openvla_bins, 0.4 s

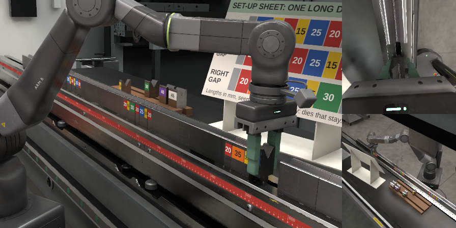R 167 94 798, -3 97 25, -82 12 -55, 36. Base. Camera 339, 3 -97 -25

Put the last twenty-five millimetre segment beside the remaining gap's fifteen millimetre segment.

127 134 131 128 128 128 127 128 128 128
